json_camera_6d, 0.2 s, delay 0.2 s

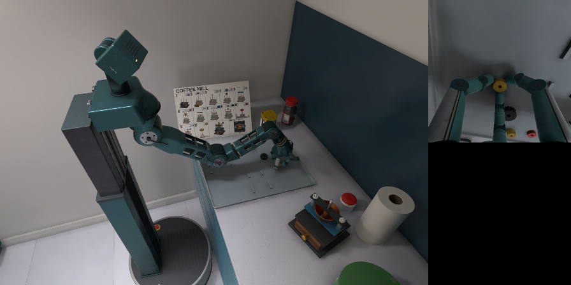R 327 110 1283, 4 73 68, -100 4 1, 28, tips 0 -22 152, 19 11 152, -20 12 152. Base. Camera 991, -4 -73 -68
{"arm": {"position": [0.327, 0.110, 1.283], "rotation": [0.014, 0.681, -0.732, -0.999, 0.036, 0.015], "gripper": 0.028, "thumb": [0.000, -0.022, 0.152], "index": [0.019, 0.011, 0.152], "middle": [-0.020, 0.012, 0.152]}, "base": [0.000, 0.000, 0.000]}

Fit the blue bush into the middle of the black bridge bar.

{"arm": {"position": [0.327, 0.109, 1.282], "rotation": [0.014, 0.681, -0.732, -0.999, 0.036, 0.015], "gripper": 0.037, "thumb": [0.000, -0.027, 0.152], "index": [0.023, 0.013, 0.152], "middle": [-0.024, 0.014, 0.152]}, "base": [0.000, 0.000, 0.001]}
